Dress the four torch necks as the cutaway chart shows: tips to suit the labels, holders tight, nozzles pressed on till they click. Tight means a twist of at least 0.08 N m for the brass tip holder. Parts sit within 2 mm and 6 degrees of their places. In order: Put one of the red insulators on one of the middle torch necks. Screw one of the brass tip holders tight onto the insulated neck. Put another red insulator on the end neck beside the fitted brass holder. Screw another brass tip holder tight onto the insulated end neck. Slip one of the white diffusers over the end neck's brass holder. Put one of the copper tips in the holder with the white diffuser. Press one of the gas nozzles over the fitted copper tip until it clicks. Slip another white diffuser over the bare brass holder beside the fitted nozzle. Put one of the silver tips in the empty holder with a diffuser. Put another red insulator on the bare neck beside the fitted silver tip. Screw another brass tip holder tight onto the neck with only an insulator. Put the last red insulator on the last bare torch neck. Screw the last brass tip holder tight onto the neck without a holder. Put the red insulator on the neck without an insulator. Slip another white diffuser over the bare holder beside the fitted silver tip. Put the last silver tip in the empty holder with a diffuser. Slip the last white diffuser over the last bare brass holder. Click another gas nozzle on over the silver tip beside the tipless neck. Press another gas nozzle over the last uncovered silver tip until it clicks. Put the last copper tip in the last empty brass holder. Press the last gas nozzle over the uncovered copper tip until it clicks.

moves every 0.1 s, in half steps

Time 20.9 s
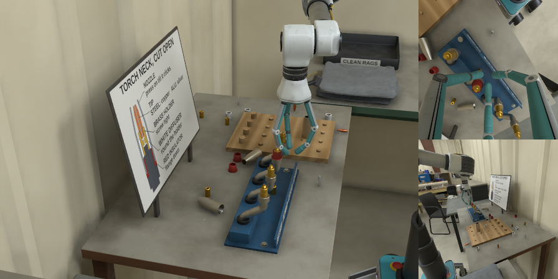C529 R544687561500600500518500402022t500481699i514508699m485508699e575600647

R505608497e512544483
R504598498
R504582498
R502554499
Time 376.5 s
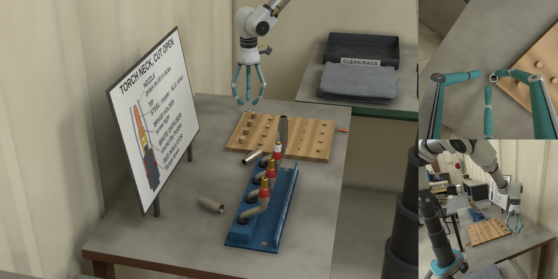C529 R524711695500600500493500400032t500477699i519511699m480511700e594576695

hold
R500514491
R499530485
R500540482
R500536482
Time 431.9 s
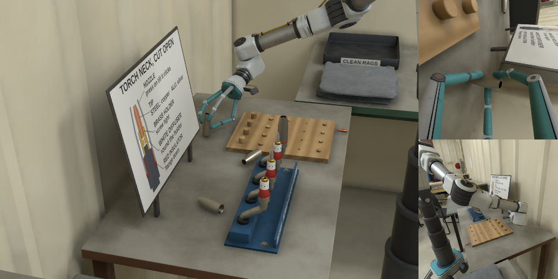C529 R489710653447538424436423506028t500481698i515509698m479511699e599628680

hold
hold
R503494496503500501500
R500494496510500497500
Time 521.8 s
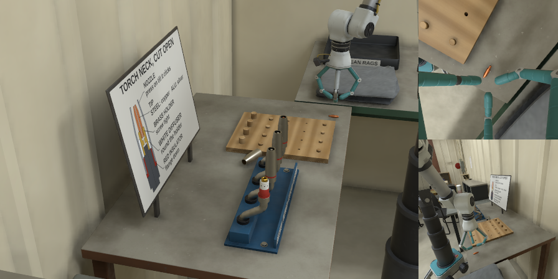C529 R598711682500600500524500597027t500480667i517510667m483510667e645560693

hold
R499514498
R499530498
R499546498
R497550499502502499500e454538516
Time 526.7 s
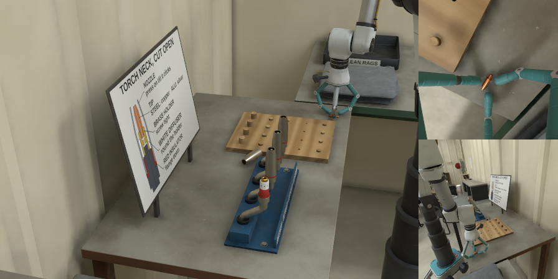C529 R598726682500600500525500597027t500480667i517510667m483510667e630568696

R499506498
R501506497
R501506497
hold
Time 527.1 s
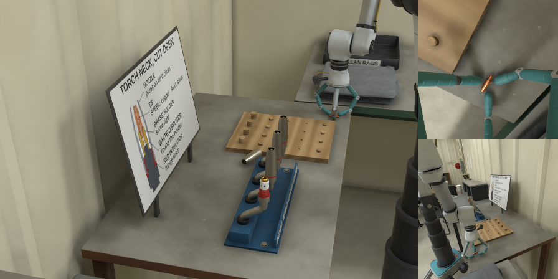C529 R598728682500600500525500597027t500480667i517510667m483510667e631570696

R499504498
hold
R499498498
hold
hold
Rt500500501
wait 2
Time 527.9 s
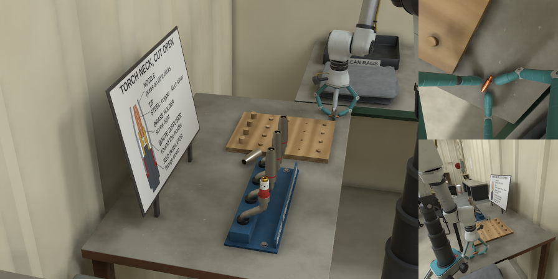C529 R598728682500600500525500597027t500481667i517510667m483510667e631570696

Rt500501500i499500500m501499500
Rt500505500i496498500m504497500
hold
Rt500505500i496497500m504498500
Rt500505500i496497500m504498500
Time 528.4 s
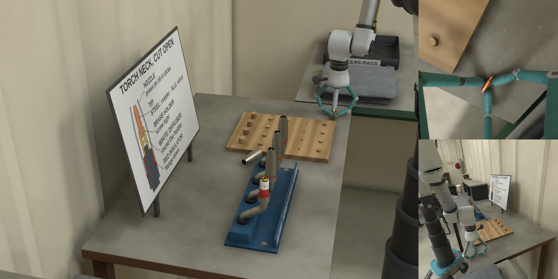C529 R598728682500600500525500597015t500487667i512507667m487507667e631570696

Rt500505500i496498500m504498500
Rt500499500i501500500m504498500
Rt500501498i498498498m502498498
Rt500504497i495496497m504497497
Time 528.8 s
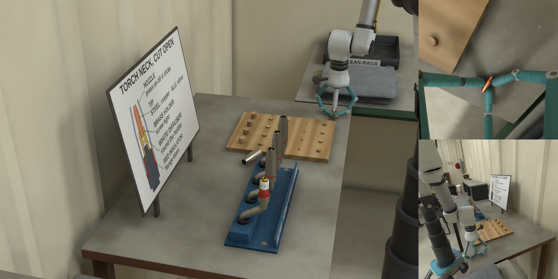C529 R598728682500600500525500597012t500487667i511506667m490506667e631570696

R501500497m502498498
R501500497i497498499
hold
Rm502497498
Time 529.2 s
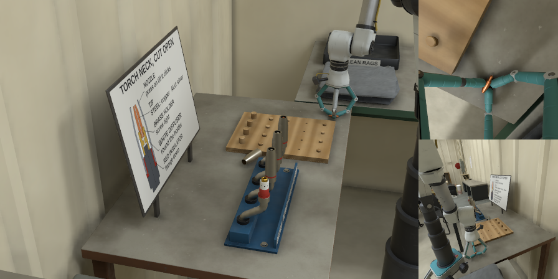C529 R598728682500600500525500597010t500488666i509506666m491506667e631570696

Ri499497499
hold
hold
R501500497
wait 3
R499490498
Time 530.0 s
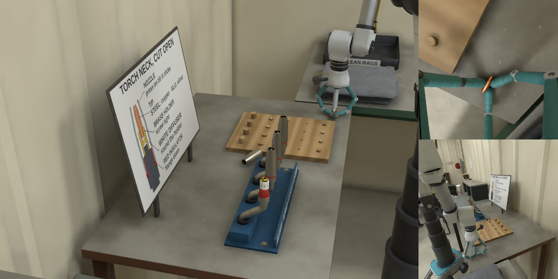C529 R598728682500600500525500597010t500488666i509506666m491506666e631570696

R499482498m501496499
R499476498
R499472498
R499472498502500499500
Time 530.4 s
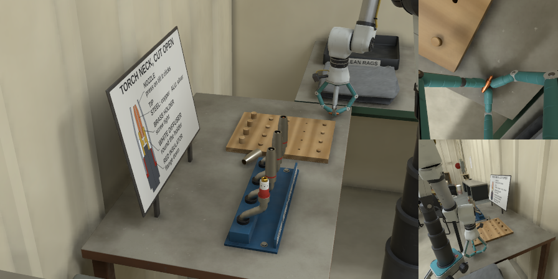C529 R598725683500600500525500597010t500488666i509506666m490506667e631568695

R501472497
R500472496
R501472497i500497499
R499462498
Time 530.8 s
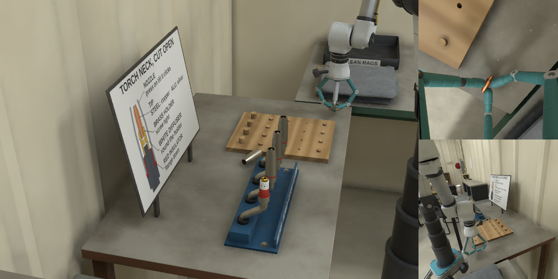C529 R598720682500600501524499597010t500488666i509506666m490506667e632564694

R501454497
R499444498
R500442496
R501456497
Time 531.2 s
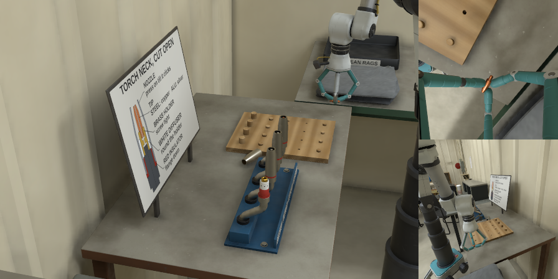C529 R598712682500600501525499597010t500488666i509506666m490506667e633556692

hold
R499488498
hold
hold
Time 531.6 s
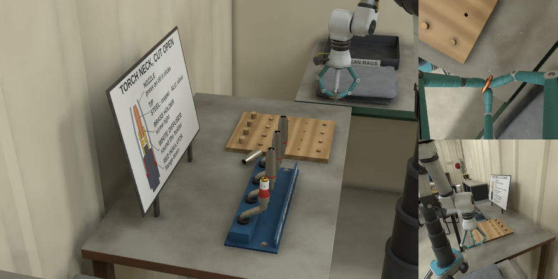C529 R598710682500600501525499597010t500488666i509506666m490506667e633553691

hold
R486490494500490500500
R464482491500478500500
R435480486500462500500
R411484482500452500500
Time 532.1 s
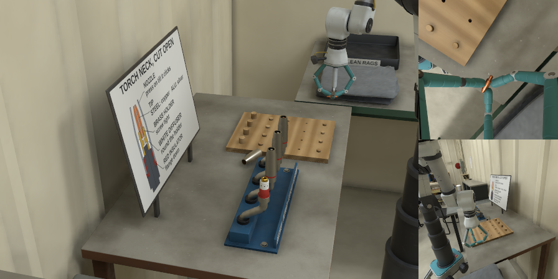C529 R594708682500600501515499599010t500488666i509506666m490506667e628551690

R391490479500442500500
R378494476500436500500
R372496472500434500500
R369496471500432500500
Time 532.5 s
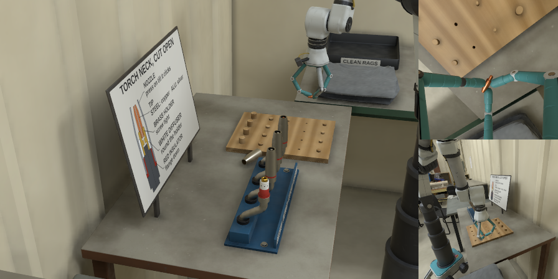C529 R576707679500600500483500598010t500488666i509506666m490506667e612551691

R369498471500432500500
R369500471500432500500
R377502472500436500500
R389504475498442501500
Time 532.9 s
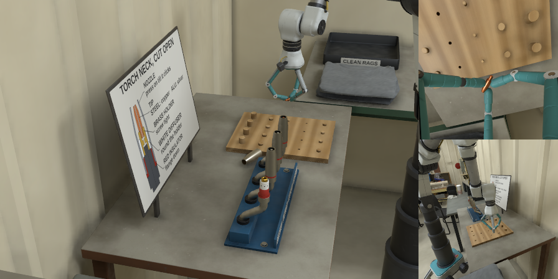C529 R555708675501600501448500586010t500488666i509506666m490506667e599555691

R414510480499458503500
R437514487499472503500
R464512491501486502500
hold
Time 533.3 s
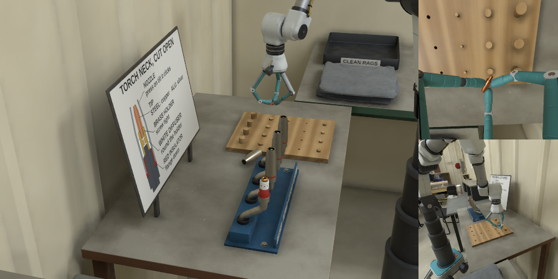C529 R543710673500600500433500574010t500488666i509506666m490506667e594562692

hold
hold
hold
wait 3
R504496500
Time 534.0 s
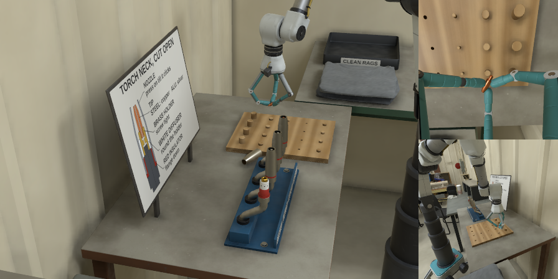C529 R542710673500600500432500574010t500488666i509506666m490506667e594563692

hold
hold
hold
R503514496
R503530496
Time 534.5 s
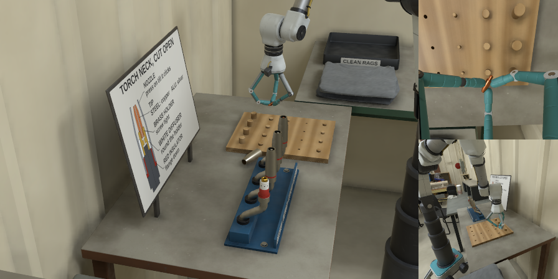C529 R542710673500600500432500574010t500488666i509506666m490506667e594563692

R504544498
R502546499
R502538499
R504528498
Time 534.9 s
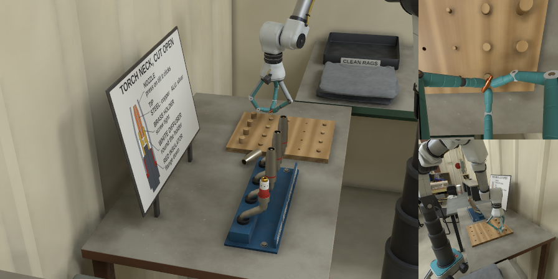C529 R542717673500600500432500574010t500488666i509506666m490506667e593569693

R504516498
hold
hold
hold
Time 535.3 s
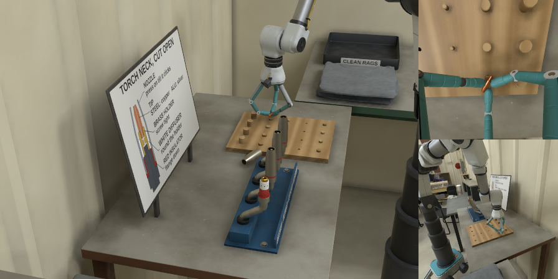C529 R543720673500600500432500574010t500488666i509506666m490506667e592572694

hold
R502500499
R502502499
R502506499
hold
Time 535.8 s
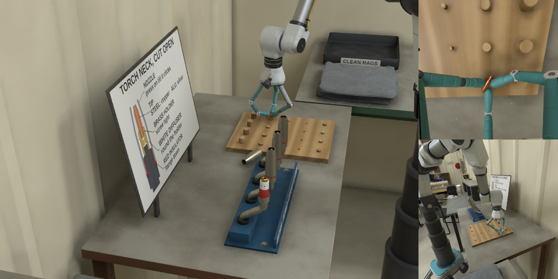C529 R542721673500600500432500574010t500488666i509506666m490506667e592572694

R501504497
R501504497
R503504496
R504504498
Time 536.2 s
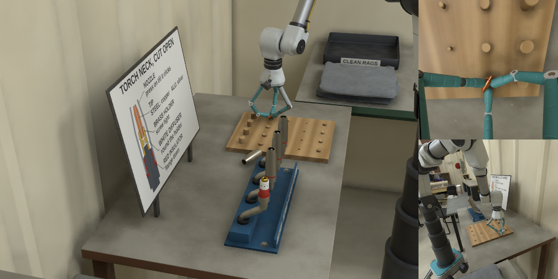C529 R542722673500600500432500574010t500488666i509506666m490506667e592573694

R504502498
hold
hold
hold
Rt500502499i500498500m501498499
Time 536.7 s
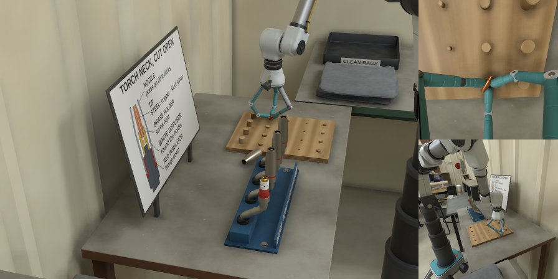C529 R542722673500600500432500574010t500488666i509506666m490506667e592574694

Rt500499500i500500501m501500500
Ri501501500m499500500
Rt500499500i502501500m498501500
Rt500498500i503501500m497501500
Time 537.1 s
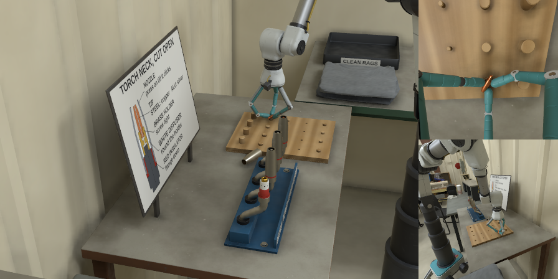C529 R542722673500600500432500574012t500487667i510507667m490507667e592574694

Rt500497500i503501500m497501500
Rt500495500i505503500m495503500
hold
Rt500497501i503502501
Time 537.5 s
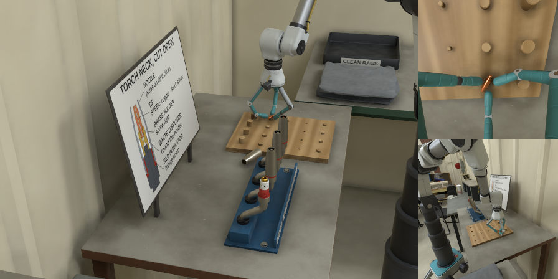C529 R542722673500600500432500574024t500481667i515509667m484509667e592574694

Rm499500501
R504494498
R504488498i501500500m499500500
R504476498
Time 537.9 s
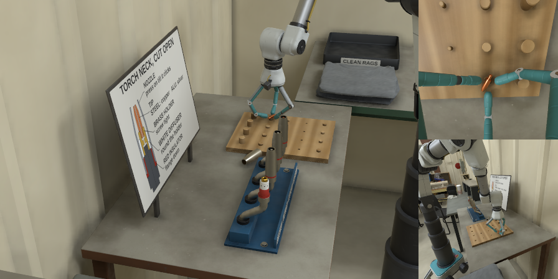C529 R543721673500600500432500574026t500480668i517510668m483510667e592573694

R501462497
R501450497
R501440497
R504448498499500498500
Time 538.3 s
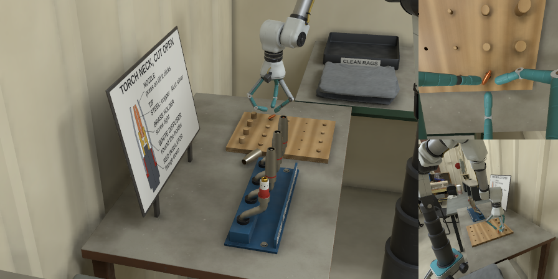C529 R542714673499600500432499574027t500480668i517510668m483510667e593567693

R504464498
hold
hold
hold
hold
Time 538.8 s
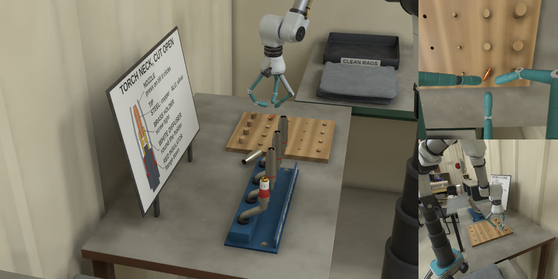C529 R543711673500600500432500574027t500480668i517510668m483510667e594563692

R502472499
R502448499
R502432499
R503434496
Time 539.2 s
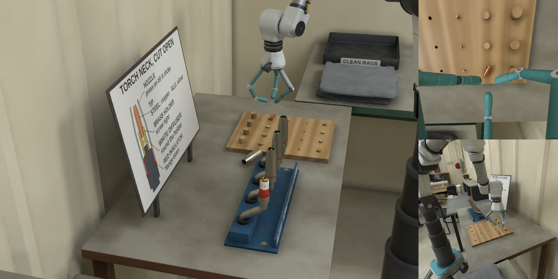C529 R542705673500600500432500574027t500480668i517510668m483510667e595558691

R503452496
hold
hold
hold
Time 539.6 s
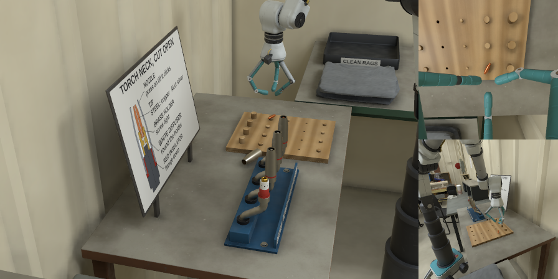C529 R543700673500600500432500574027t500480668i517510668m483510667e596553689

hold
Rm500500501
Rt500491510i507504510m493504510
Rt500467526i527516526m473516526
Rt500442529i550529530m450529530
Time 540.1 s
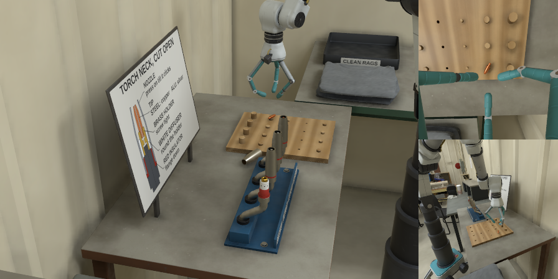C529 R542700673500600500432500574055t500465683i529517682m471517682e596553689

Rt500444518i553531518m447531518
Rt500468505
Rt500484499i514508499m486508499
hold
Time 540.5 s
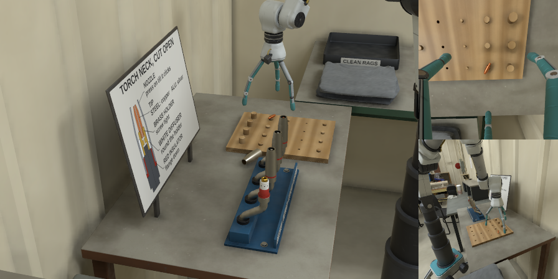C529 R542700673500600500432500574173t500410700i581547700m419547700e596553689

hold
Rt500503500i498499500m502498500
Rt500509500i493496500m507496500
Rt500512500i490494500m510494500
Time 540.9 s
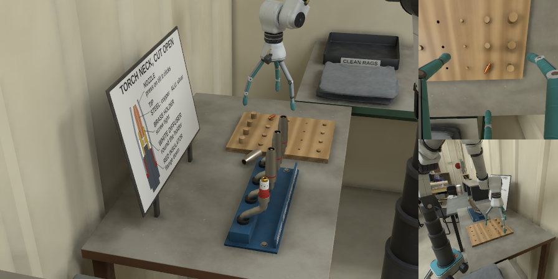C529 R543700673500600500432500574166t500411700i577545700m422545700e596553689

Rt500512500i491494500m510495500
Rt500512500i491495500m510495500
Rt500512500i491495500m510495500
Rt500512500i491495500m509494500
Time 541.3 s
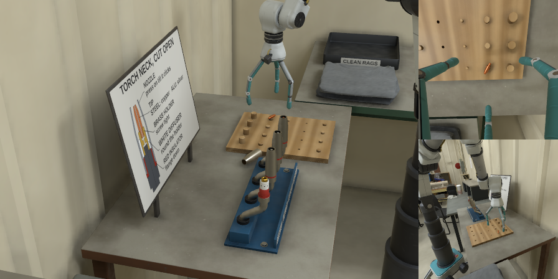C529 R543700673500600500432500574135t500428700i565538700m436538700e596553689

Rt500512500i491495500m509494500
Rt500512500i491495500m510494500
Rt500512500i491495500m510494500
Rt500512500i491494500m510494500
